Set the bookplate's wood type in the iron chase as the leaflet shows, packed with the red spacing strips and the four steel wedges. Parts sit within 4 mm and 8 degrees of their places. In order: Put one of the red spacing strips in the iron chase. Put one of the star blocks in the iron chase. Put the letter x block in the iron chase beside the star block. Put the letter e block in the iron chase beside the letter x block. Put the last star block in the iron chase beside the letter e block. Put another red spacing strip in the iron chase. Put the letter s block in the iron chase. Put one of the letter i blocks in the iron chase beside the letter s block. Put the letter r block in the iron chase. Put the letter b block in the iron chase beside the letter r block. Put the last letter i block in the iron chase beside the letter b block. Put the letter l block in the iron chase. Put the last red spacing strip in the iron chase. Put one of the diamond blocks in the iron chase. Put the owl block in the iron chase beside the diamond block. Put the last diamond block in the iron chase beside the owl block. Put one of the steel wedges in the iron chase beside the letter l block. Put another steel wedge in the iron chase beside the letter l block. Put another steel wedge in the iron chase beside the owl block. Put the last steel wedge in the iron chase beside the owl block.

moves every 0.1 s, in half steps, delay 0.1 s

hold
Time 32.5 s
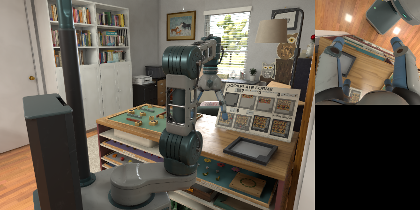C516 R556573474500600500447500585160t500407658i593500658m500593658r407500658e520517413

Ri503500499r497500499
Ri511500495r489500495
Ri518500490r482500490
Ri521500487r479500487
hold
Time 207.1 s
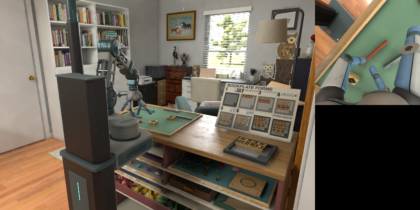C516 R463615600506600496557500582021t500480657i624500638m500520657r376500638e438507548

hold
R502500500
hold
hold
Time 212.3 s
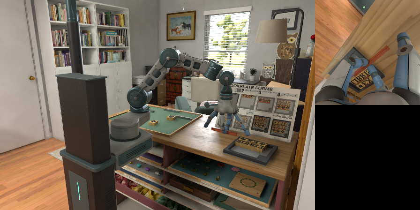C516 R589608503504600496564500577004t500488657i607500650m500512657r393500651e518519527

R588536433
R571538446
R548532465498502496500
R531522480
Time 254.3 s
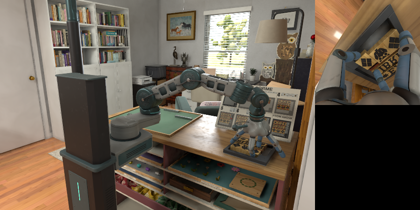C516 R616621481516597517564477574059t500460658i611500648m500539658r389500649e543541497

R506500506t500502500
hold
hold
hold
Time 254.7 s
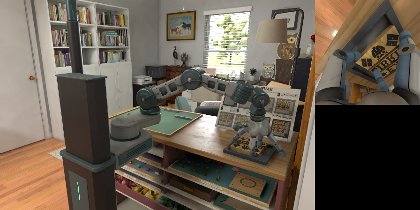C516 R617621482516597518563476573057t500462658i611500648m500538658r389500649e543541497

R496498498t500501499
R494492494
R496478494i502500499r498500498
R498462500i507500495m500499500r492500494
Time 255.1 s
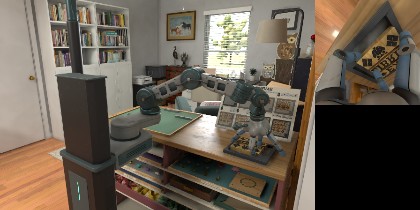C516 R616620482516597518563476573056t500463657i611500648m500538658r389500648e543541497

R493446512i509500493r490500493
R487438525t500494500i509500493m500506500r492500494
R475454549t500482500i506500495m500518500r494500495
R466476572t500471500i504500497m500529500
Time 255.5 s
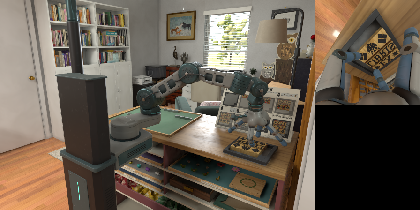C516 R614609485517597518563476573062t500459657i621500641m500540658r379500641e541535498

R452490602t500465500i502500498m500535500r497500498
R442496619t500474500m500529499
R435500631t500485500
R435500633498498504500
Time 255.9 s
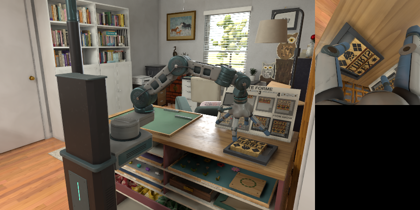C516 R603607507517597519563475573136t500422658i624500638m500577658r377500639e529528513

R437498633494492506500
R437498635489486509500m500501500
R437500637483476513500e455492584
R437500637479466513500e463500584
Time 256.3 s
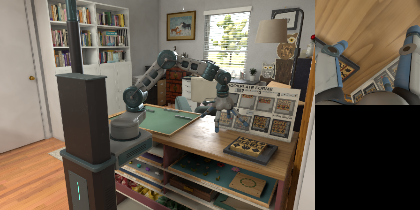C516 R589607535511598514559482579144t500418658i624500638m500581657r376500639e515521531

R437500637479458511500e464502582
R435498637481452509500e468506580
R435498637486448505500
R435502637492448504500
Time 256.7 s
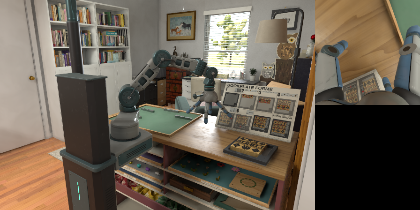C516 R575607564502600502531497595144t500418658i624500638m500582657r376500639e507521548

R435502633496448502500
R437500633500448500500
R435498635500448500500
R435500635500448500500
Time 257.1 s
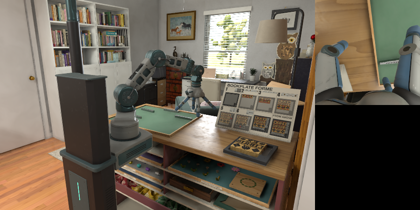C516 R561607592501600500493500600144t500418658i624500638m500582657r376500639e499522560

R435500633502448500500e475522555
R435500633502450500500
R435502635502450500500
R437506633500448500500
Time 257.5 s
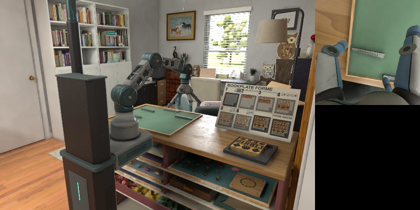C516 R547607621501600500457500590144t500418658i624500638m500582657r376500639e493526573

R439514629500448500500
R439520625502452500500
R448528609502460500500
R461530586502468500500
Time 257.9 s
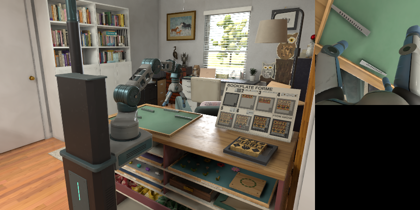C516 R533610648501600500427501568144t500418658i624500638m500582657r376500639e492534587

R475524559504478500500e504548532
R486516535504486500500
R495508516502494500500
hold
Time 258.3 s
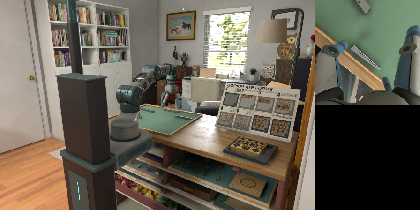C516 R527615659500600500417500556144t500418658i624500638m500582657r376500639e493545595

hold
hold
R500518500
R502536500
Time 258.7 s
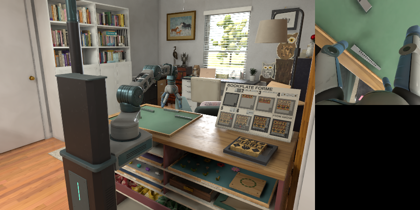C516 R528615659500600501417500556144t500418658i624500638m500582657r376500639e493545596

R502540500498500500500
R502532500
R500524500
R500514500t500503499m500495500
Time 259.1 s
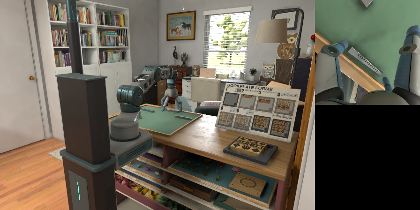C516 R528623659500600500417500556144t500418658i624500638m500582657r376500639e493548597

R498506500
Rt500504500m500495500
R500500500t500505500m500495500
Rt500506500m500495500
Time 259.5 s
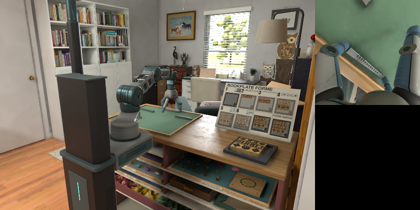C516 R528624659500600500417500556135t500422657i624500638m500577657r376500639e493549597

Rt500505500m500495500
Rt500501500m500499500
Rt500503501i499500500m500494501
Rt500506501i496500504m500490501r504500503
Ri493500506r507500506
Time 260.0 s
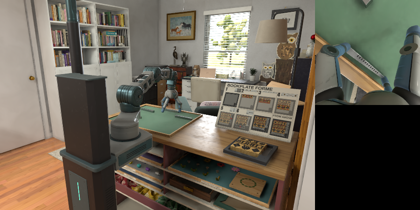C516 R528624659500600500417500556129t500426658i623500639m500574657r376500639e493549597

Ri493500505
Ri493500505r507500505
Ri493500505r507500505
R500496500i493500505r507500505
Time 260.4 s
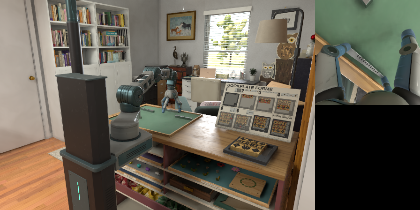C516 R528624659501600500417501556128t500427658i615500645m500574657r385500645e493549597

R500476498i493500505r507500505
R502452498i493500505r507500505
R507428488500506500500i493500504r506500503
R513420477500514498500
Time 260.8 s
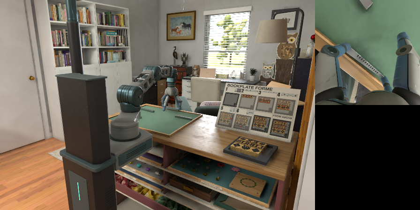C516 R528618659501600500418500557128t500427658i607500651m500574657r393500651e493547596

R524438455498526496500
R535466436496538498500r502500501e491468474
R551488411494552498500
R562496393496564498500
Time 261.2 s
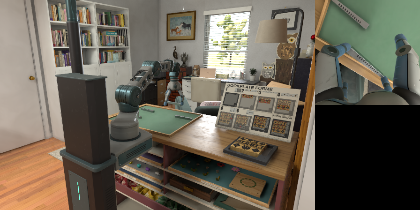C516 R534607649502600498433502574128t500427658i603500653m500574657r397500653e492538591

R568498381498570500500
R571498378498572500500
R571500378498572500500
R569500377498572500500e527490449
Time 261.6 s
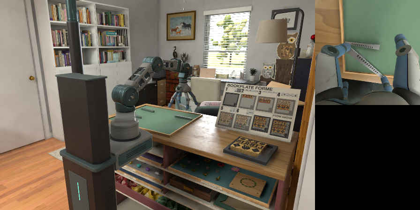C516 R549607624501600497478504597128t500427658i603500653m500574657r397500653e495531580

R571498378498572500500e531498452
R571498380498570500500
R571498380500568500500
R571498380500564500500
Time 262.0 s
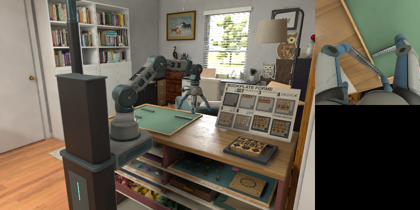C516 R564607598499600496530504595128t500427658i603500653m500574657r397500653e501530569

R571498378498552502500
R571500380498540502500e551506453
R571500380500526500500e551512451
R569498377500514500500e551510449
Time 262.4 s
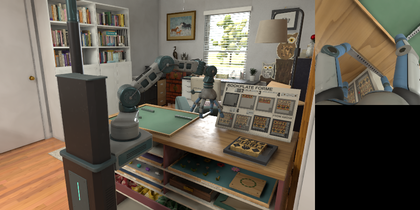C516 R581607569497600497563504577128t500427658i603500653m500574657r397500653e514530555

R569498377e557510449
R571500380e559514449
R570500382
R571498380
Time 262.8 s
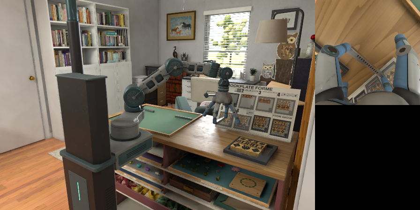C516 R594607547496600497565505576128t500427658i603500653m500574657r397500653e523532547

R571498380
R569500379
R569500379
R571504380
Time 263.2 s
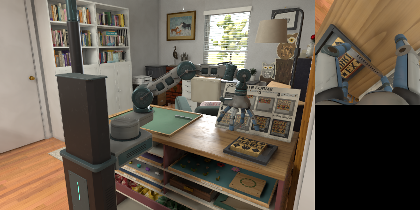C516 R609607521496600497565505576128t500427658i603500653m500574657r397500653e539535533

R570514382e570536420
R566526385500502498500
R555532401
R544532420
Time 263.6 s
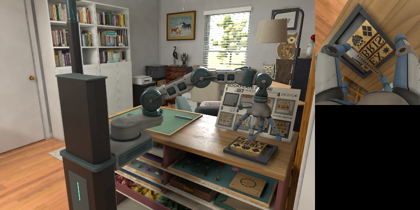C516 R624611497496600497565505576128t500427658i603500653m500574657r397500653e555542516

R531526448
R520520469
R509510486
hold
